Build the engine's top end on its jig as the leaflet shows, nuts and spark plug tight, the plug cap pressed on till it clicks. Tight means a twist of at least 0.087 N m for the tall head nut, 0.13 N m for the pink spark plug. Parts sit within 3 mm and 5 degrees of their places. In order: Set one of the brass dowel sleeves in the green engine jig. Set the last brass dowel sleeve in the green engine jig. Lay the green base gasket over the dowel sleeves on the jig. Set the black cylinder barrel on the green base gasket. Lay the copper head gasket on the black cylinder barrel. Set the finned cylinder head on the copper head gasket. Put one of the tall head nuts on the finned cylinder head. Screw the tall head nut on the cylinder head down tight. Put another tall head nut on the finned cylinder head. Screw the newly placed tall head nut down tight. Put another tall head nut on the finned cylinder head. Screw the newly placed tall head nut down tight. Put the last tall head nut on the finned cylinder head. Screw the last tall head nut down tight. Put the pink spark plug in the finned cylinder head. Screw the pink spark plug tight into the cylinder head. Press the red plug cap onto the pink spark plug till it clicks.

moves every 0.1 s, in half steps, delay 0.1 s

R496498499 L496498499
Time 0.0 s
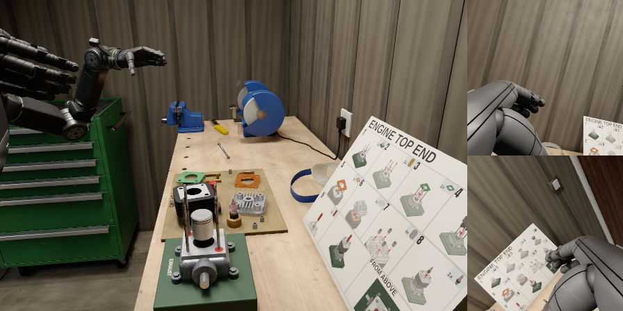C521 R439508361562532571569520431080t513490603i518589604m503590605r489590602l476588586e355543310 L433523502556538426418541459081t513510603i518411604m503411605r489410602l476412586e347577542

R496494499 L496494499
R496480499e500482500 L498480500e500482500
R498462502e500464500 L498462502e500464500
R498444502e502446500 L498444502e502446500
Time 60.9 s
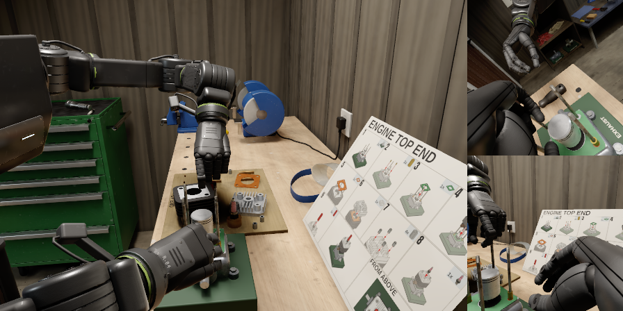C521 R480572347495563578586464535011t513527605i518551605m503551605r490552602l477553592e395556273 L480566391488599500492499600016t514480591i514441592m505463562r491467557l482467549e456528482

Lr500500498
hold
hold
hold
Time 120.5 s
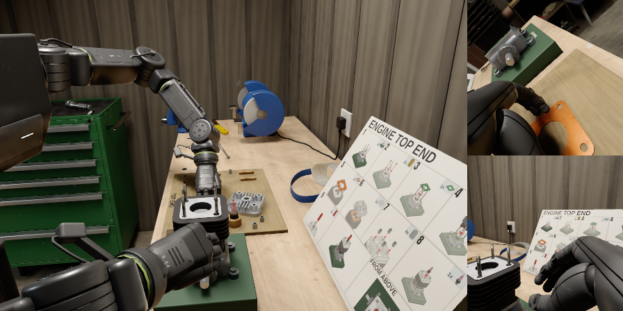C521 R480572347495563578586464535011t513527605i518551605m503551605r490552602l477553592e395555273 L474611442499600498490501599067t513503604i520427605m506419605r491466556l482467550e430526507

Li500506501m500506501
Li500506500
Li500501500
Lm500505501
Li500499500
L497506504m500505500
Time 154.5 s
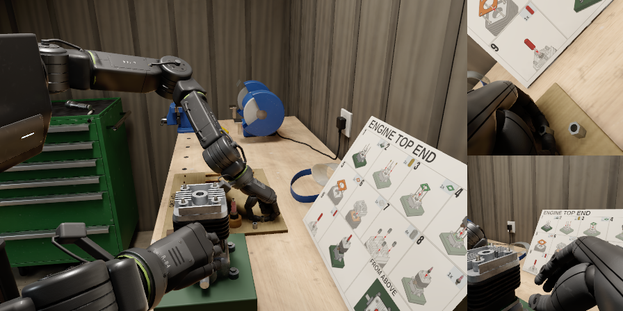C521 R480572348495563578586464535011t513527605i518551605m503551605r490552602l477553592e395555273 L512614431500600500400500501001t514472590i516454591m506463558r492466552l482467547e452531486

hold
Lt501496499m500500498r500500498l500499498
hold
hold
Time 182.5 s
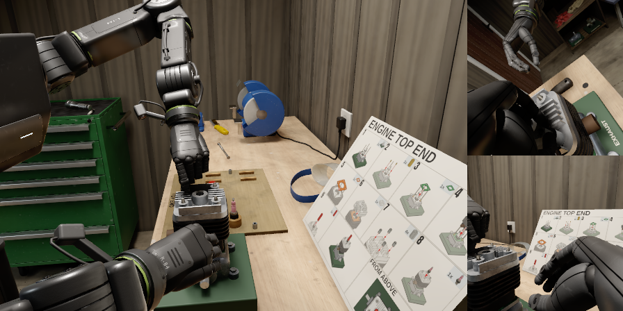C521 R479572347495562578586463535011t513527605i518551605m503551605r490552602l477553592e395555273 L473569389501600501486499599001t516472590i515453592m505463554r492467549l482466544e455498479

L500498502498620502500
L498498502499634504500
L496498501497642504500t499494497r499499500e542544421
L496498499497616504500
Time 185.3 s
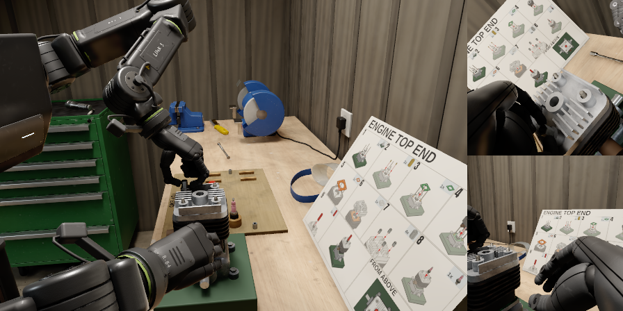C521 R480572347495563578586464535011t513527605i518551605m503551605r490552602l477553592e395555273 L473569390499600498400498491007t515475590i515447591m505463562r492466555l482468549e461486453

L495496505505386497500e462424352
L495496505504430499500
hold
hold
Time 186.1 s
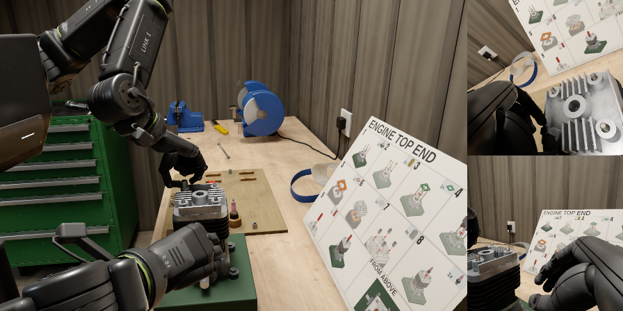C521 R480572347495562578586464535011t513527605i518551605m503551605r490552602l477553592e395555273 L473569391500600500418500443006t515474590i515447591m505463562r492466555l482468550e456477435

L500498502500506500500
L499500504500510498500t500502500i500505500
L499500504500526498500i500505500
L500500502500546500500i500503500e497490526
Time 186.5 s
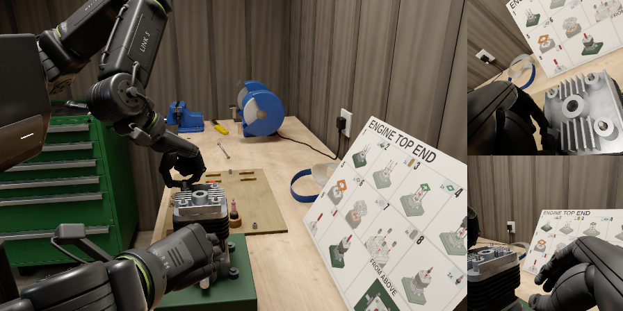C521 R480572347495562578586464535011t513527605i518551605m503551605r490552602l477553592e395555273 L473569391500600500414500448003t515474590i515453592m505463562r492466555l482468550e456476436

L500500500500582500500t500497499i500502498
L500500500500612502500t501493498i501504497m500500497r500500498l500499498e502502594
L498498500498634502500t501491497i502506496l501500498e512542645
L498498500498642500500r500500497l501500498e515584680
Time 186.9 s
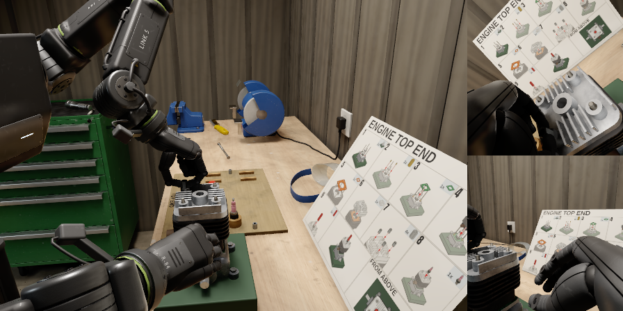C521 R480572347495562578586463535011t513527605i518551605m503551605r490552602l477553592e395555273 L473569390499600501400499501002t515472590i516453591m505463560r492466554l482467548e456477448

L500498500498646500500t501492497i501508496m500500497l501500498e504606684
L500498502498644498500r500500498e489600655
L500500502498632498500m500500497r500500498l500500498e482572611
L498500500496618499500m500500497r500500498l500500498
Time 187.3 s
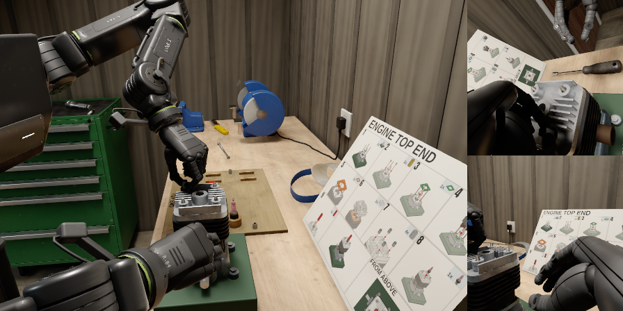C521 R480572348495563578586464535011t513527605i518551605m503551605r490552602l477553592e395555273 L473569390499600502432498574001t515471590i516453592m505463557r492466551l483467546e456492474

L498498500496606499500e489504522
L500498498496598499500m500500498r500500498l500499498e501528516
L500498498496594499500e511572525
L500498500496596501500
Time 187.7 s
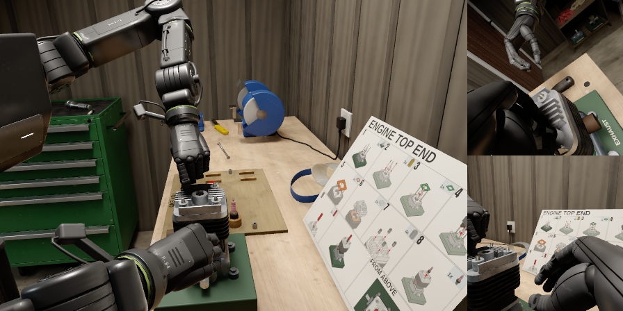C521 R480572347495562578586464535011t513527605i518551605m503551605r490552602l477553592e395555273 L473569389501600502485498599001t515472590i516453592m505463554r492467549l482466544e455496479

L498498500498610502500m500499499r500499499l500499499
L496498499498626502500
L494498499497640504500e542560435
L494498499497638504500e541536416
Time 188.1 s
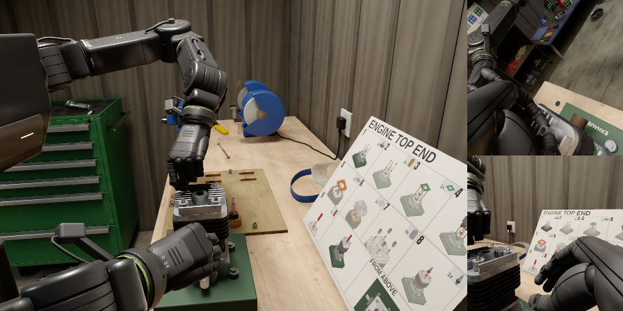C521 R480572347495563578586464535011t513527605i518551605m503551605r490552602l477553592e395555273 L473569389502600501550498587001t515471590i515453592m505462553r492466548l482465543e460510475

L494498499497600504500r500499499
hold
L496498501500520502500
hold
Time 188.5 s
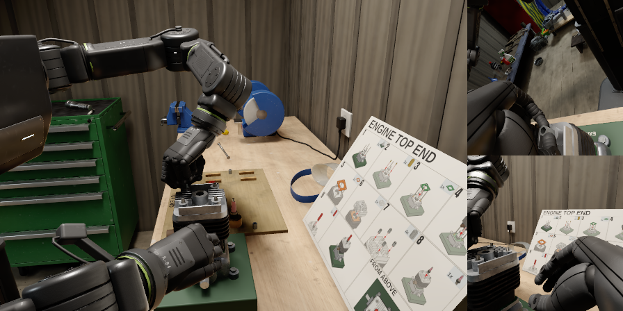C521 R480572347495563578586464535011t513527605i518551605m503551605r490552602l477553592e395555273 L473569389500600499582500558001t515472590i515453592m505462553r492465547l482465543e464512467

hold
hold
L498498502500498500500t500496498i501504498
L498498500500492500500t500499500i500500501
L498498500500474500500t500501500i500499500
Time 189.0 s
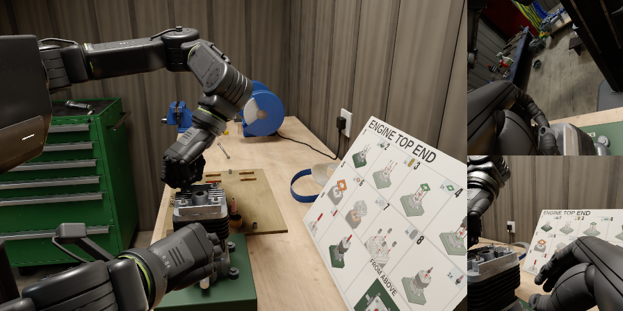C521 R480572347495563578586464535011t513527605i518551605m503551605r490552602l477553592e395555273 L473569389500600500582500557002t515472591i516453592m505462553r492465547l482465543e464512467

L500498500500450500500t500502500i500498500e488488530
L500500502500414500500t500502499i500498499
L501500504500386500500t500503500i499497500e464458568
L501498504500370500500t500503500i499497500
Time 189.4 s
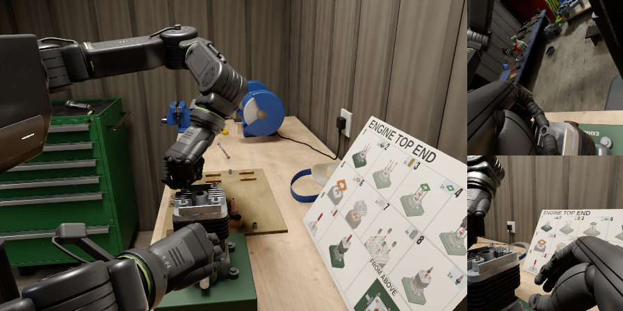C521 R480572347495562578586464535011t513527605i518551605m503551605r490552602l477553592e395555273 L473569389500600501560499580005t515474590i516451592m505462553r492465547l482465543e460509474

L501496504498368500500t500501500i499496500m500501504r500500501l500501502
L500496502498378500500t500499500m500500505r500501505l500501505
L498496502496392499500t500498500m500500505r500500504l500501503e477412491
L496496501498402500500m500500505r500501503
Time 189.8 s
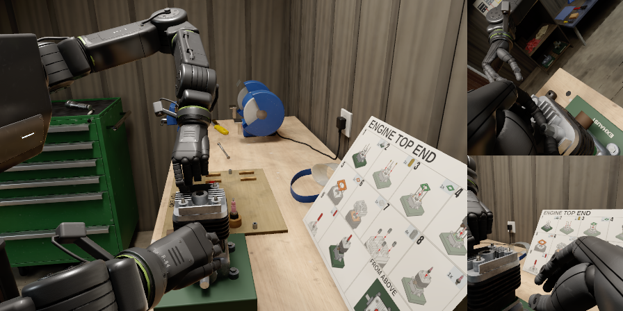C521 R480572348495563578586464535011t513527605i518551605m503551605r490552602l477553592e395555273 L474570390500600502490498599008t515475590i515447592m505463557r492466550l482466546e455495478

L493498503498398500500r500500502l500500501
L497498504498380500500
L501496504498364498500m500500501r500500502e531526457
L502494502499356496500m500500501r500501503l501501503e540508420
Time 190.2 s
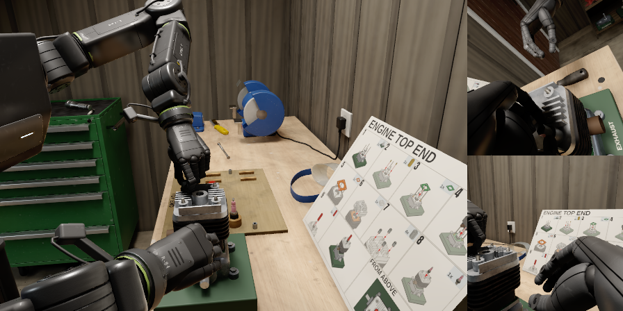C521 R480572348495563578586464535011t513527605i518551605m503551605r490552602l477553592e395555273 L473570390498600501435498576007t515474590i515446592m505463561r492466553l482467547e456495476

L498496500499354496500e537464377
L496498499501354496500e520424339
L496498501503354496500e494396315
L495496505505354497500e469394310
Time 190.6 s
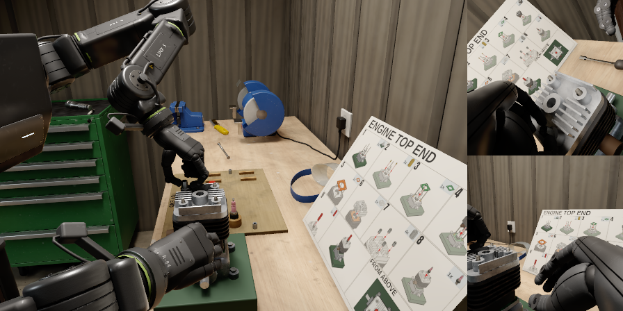C521 R480572348495563578586464535011t513527605i518551605m503551605r490552602l477553592e395555273 L473570390498600498400498503007t515474590i515446592m505463562r492467556l482468550e461486453

L495494505505382497500e461418347
L495494503502426498500
L497496504
L499498506502490500500
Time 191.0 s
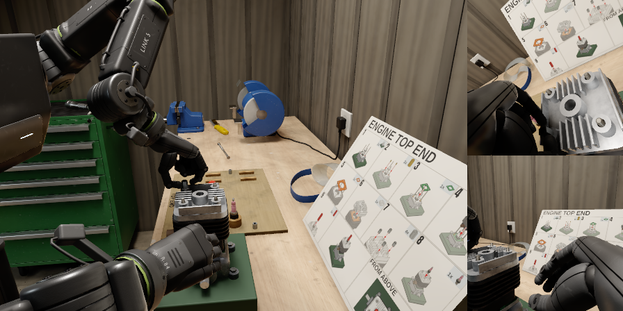C521 R480572347495562578586463535011t513527605i518551605m503551605r490552602l477553592e395555273 L473569390500600499417500445007t515474590i515446592m505463562r492467556l482468550e456476435

L499500506
hold
Lt500501500i501504500
L498500502500502500500i501506500
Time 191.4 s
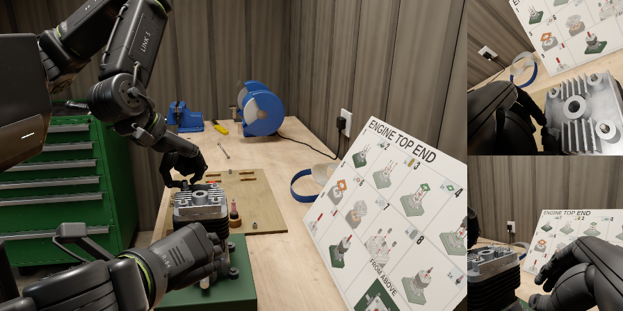C521 R480572347495563578586464535011t513527605i518551605m503551605r490552602l477553592e395555273 L473569391500600500418500443007t515474590i515446592m505463562r492467556l482468550e456476434

L500500502500506500500
L499500504i501506500
L499498504500512500500i501506499
L498498502498526500500t500499500i500501499
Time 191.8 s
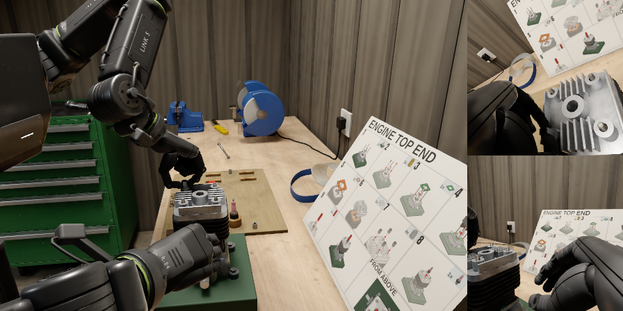C521 R480572347495563578586464535011t513527605i518551605m503551605r490552602l477553592e395555273 L473569391500600500416500445005t515475591i516453593m505463562r492467556l482468550e456476435

L498498502498550500500t500496499i500502498r500499499l500500499e494490527
L500498500500586500500t500494497i501505496m500500497r500500498l500500498
L500498500500616500500t500492496i501508495r500500497e501506596
L498498500500636500500t500493497l501500498e515548650
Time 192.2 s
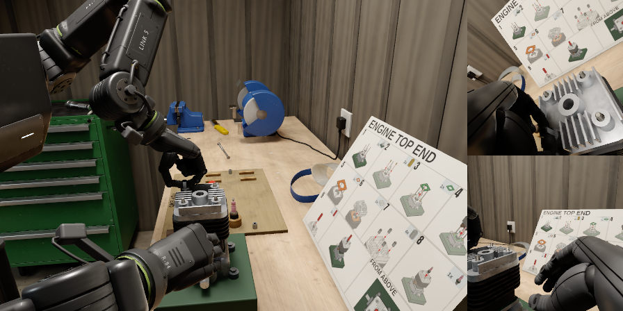C521 R480572347495562578586464535011t513527605i518551605m503551605r490552602l477553592e395555273 L473569390500600500403500475002t515473590i516454592m506463560r492466554l482468549e455475443

L498498500498642500500t501492497i502508496m500500497r500500498l501500498e516588683
L498498502498644500500r500500498e505614687
L500498502498640498500m500500497r500500498l500500498e490598653
L498500502498628498500m500500497r500500498l500500498e481566604
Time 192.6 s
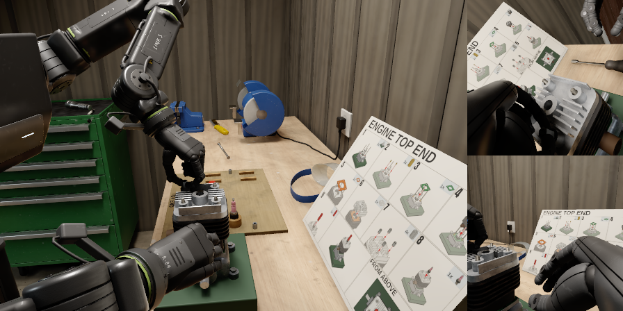C521 R480572348495563578587464535011t513527605i518551605m503551605r490552602l477553592e395555273 L473569390499600501415498553001t514472590i518454592m506463557r492467552l483468546e456489471

L496500499496614499500
L496498499496602501500i499509495m500500498r499500498l500499498e488496518
L500496500496594499500e501524515
L502496498496590499500e511568525
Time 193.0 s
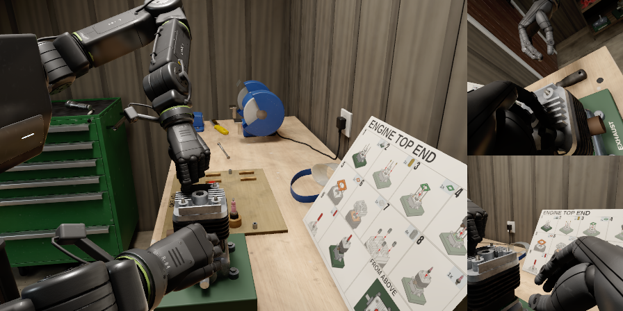C521 R480572347495562578586464535011t513527605i518551605m503551605r490552602l477553592e395555273 L473569389499600502466498594001t514472590i516453592m506463554r492467549l482467544e454492477

L500498500496592499500t502493497m500499499r500499499l500499499
L498498502498608502500
L496498501499624504500
L494498501499638504500e544566433
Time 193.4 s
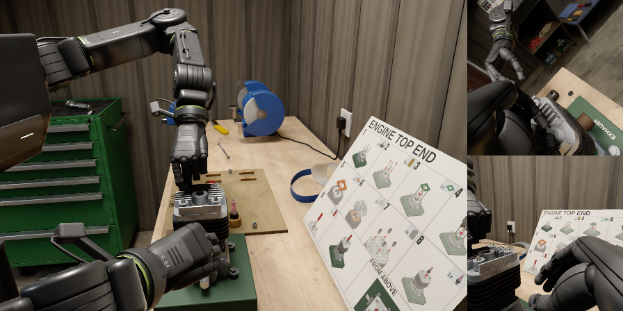C521 R480572347495563578586464535011t513527605i518551605m503551605r490552602l477553592e395555273 L473569389502600501520498598002t516472590i515453592m506462553r492466548l482466543e458506478

L494498501497640504500r500499499l500499500e544536413
L494498501497604504500
L496498501497560504500
hold
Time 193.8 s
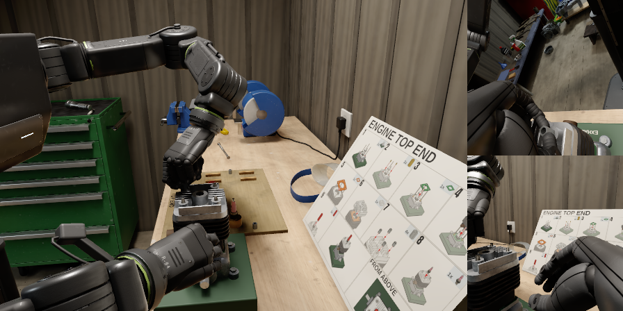C521 R480572347495562578586464535011t513527605i518551605m503551605r490552602l477553592e395555273 L473569389501600500579499561002t516472590i515454592m506462553r492465547l482465543e464511467

hold
hold
hold
L498498502500498500500t500496498i501505497r500499500
L498498502500492500500t500499500i500501500r500500499
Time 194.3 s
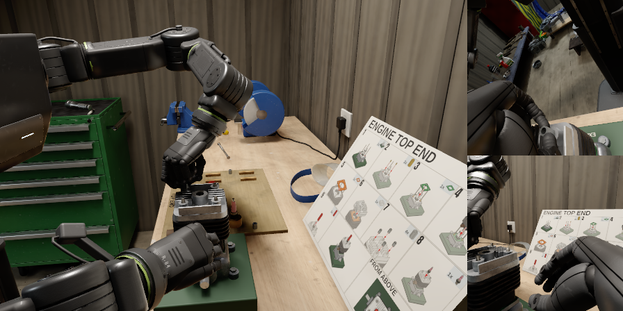C521 R480572347495563578586464535011t513527605i518551605m503551605r490552602l477553592e395555273 L473569389500600500582500557002t516472590i515454592m506462553r492465547l482465543e464511466

L498498502500474500500t500501500i500499500r500501500
L500498502500448500500t500502500i500498500r500501500
L502500502500414500500t500502500i500498500e474480556
L502498502500386500500t500503500i499497500
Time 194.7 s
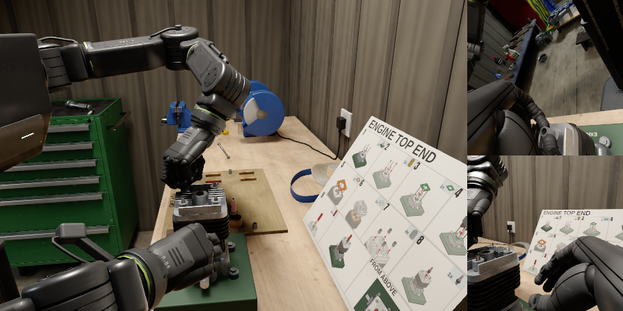C521 R480572347495562578586464535011t513527605i518551605m503551605r490552602l477553592e395555273 L473569389500600500571500571004t515474590i515452593m506462553r492466547l482465543e462510471

L501498504500372500500i499497500e462440556
L499498504498368500500t500501500
L499496504498378500500t500499500i500497499m500501503r500500503l500501501
L498496502496392499500t500498500m500500505r500501503l500502504e475410491
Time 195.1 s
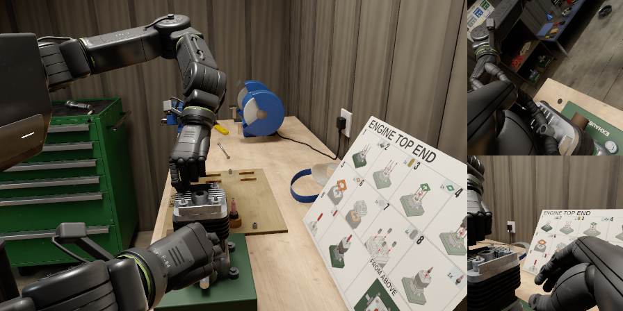C521 R480572348495563578586464535011t513527605i518551605m503551605r490552602l477553592e395555273 L474570390500600502507498600008t515476590i515449593m506462553r492466547l482465543e456498478

L496496501498402502500m500500505r500501505l500501503
L493498503498398500500m500500505r500500504
L497498504498380500500m500501504r500500503l501501503
L501496504498364498500t499500500m500501503e531526455
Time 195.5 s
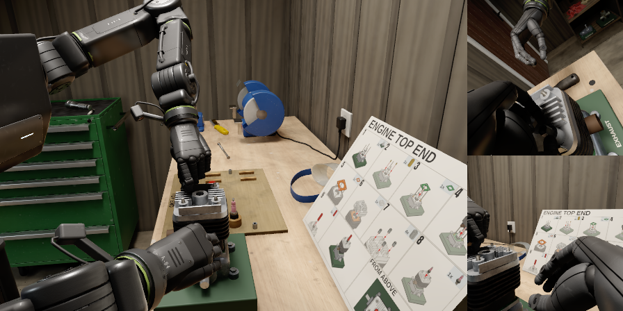C521 R480572347495562578586464535011t513527605i518551605m503551605r490552602l477553592e395555273 L473570390499600502450498587007t515474590i515447592m506463560r492466553l482466546e455494477

L502494502499356496500r500500502e541508418
L498496500499354496500m500500501l500500501e537464375
L496498499501354496500l500500501e519424336
L496498501502354498500e494398315
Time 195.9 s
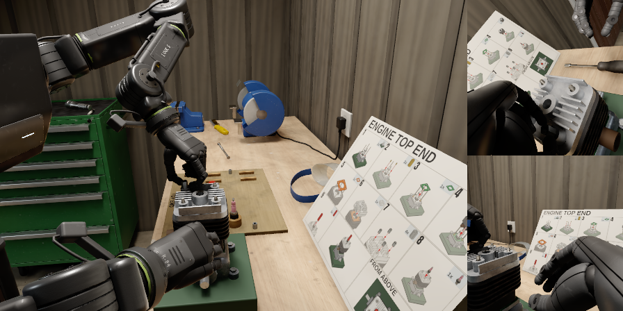C521 R480572348495563578586464535011t513527605i518551605m503551605r490552602l477553592e395555273 L473569390498600499403499523007t514474590i515447592m506463562r492466555l482467549e460490461

L495498505504354499500e467394310
L495494505505382497500e461420347
L495494505505426497500
L497496504502466498500
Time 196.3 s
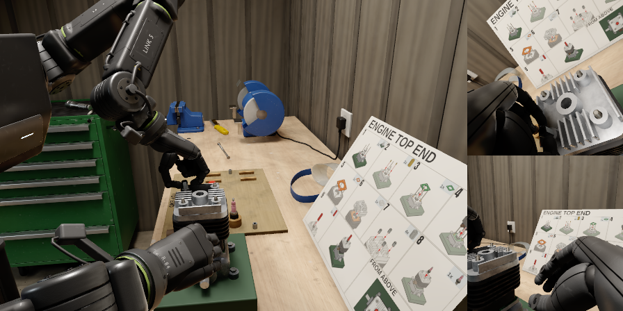C521 R480572347495562578586464535011t513527605i518551605m503551605r490552602l477553592e395555273 L473569390500600499413499450007t514475590i515447592m506463562r492466555l482467550e456476435

hold
hold
hold
L496498501500504500500i500503500
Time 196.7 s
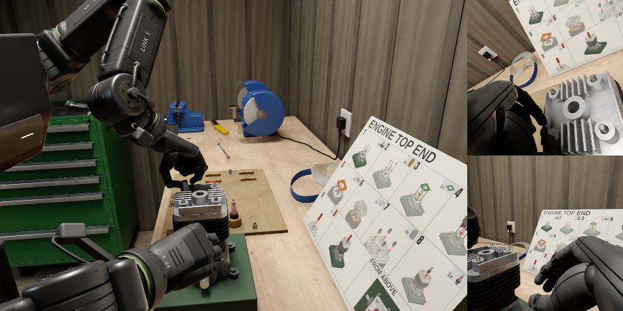C521 R480572348495563578586464535011t513527605i518551605m503551605r490552602l477553592e395555273 L473569391500600500418500443007t514475590i515447592m506463562r492466555l482467550e456476434

L495498503500506500500i500505500
L497500504500508500500i500505500
L499500504500510500500i500505500
L499500504500524500500i500505500e496494509
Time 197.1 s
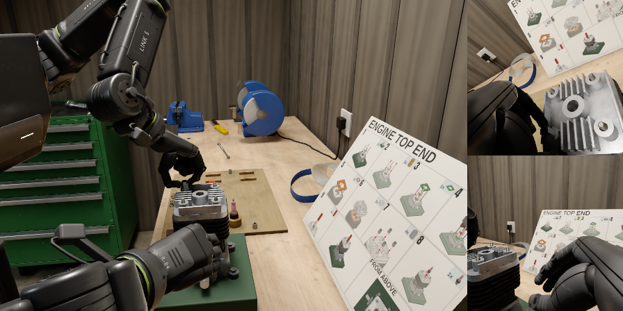C521 R480572347495562578586464535011t513527605i518551605m503551605r490552602l477553592e395555273 L473569391500600500416500445005t514475590i515451592m506463562r492466555l482467550e455476435

L500498502500546500500i500503500
L500498502500582500500t501498499i501502498
L500498500500612500500t501495498i501504497m500500498r500500498l500499498e502504594
L498500500500634500500t500493497i501506496m500500497l501500498e514542644
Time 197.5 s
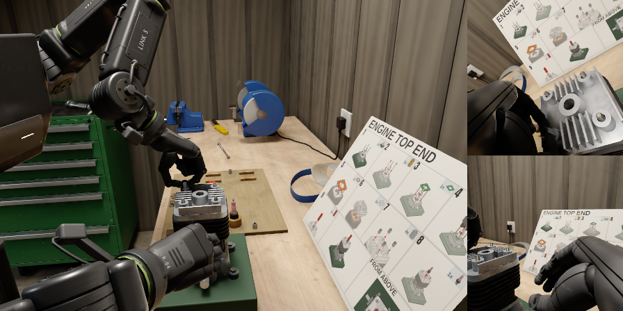C521 R480572347495562578586464535011t513527605i518551605m503551605r490552602l477553592e395555273 L473569390500600500404500473003t515474590i516453592m506463562r492466555l482467550e455474442

L498498500498642500500t500493497r500500497l501500498e517582679
L498500502498646500500i501507495m500500497l500500498e509612689
L499498504498642500500r500500498l500500498e494610664
L499498504496628497500t500493498i502509496m500500497r500500498l500500498e483578615
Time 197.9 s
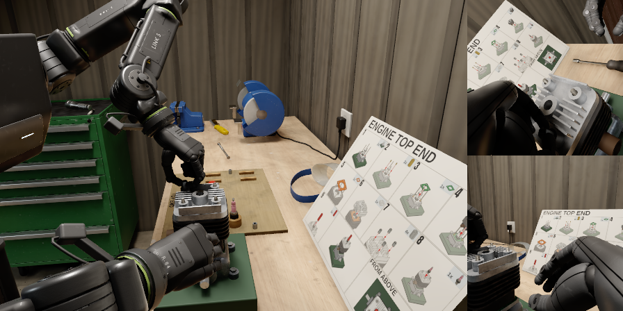C521 R480572347495563578586464535011t513527605i518551605m503551605r490552602l477553592e395555273 L473569390499600501414498551001t515472589i515453591m506463558r492466552l482467547e457489470

L498498502496614499500i502509496r500500498
L500498502496600499500m500500497r500500498l500499498e487498522
L500498500496594499500e499520514
L502498500496592499500m500500498r500499498
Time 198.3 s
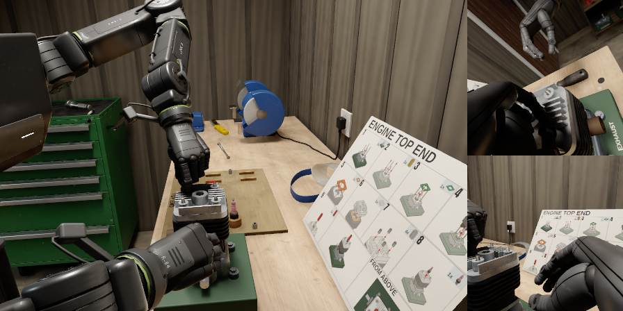C521 R480572347495562578586464535011t513527605i518551605m503551605r490552602l477553592e395555273 L473569390500600502463498593000t515471590i517453592m506463555r492466550l482466544e454492477

L500498500498594500500
L500498500498606502500
L498500500498624502500i500509494m500499499r499499499l500499499
L496500499497638504500e543572439
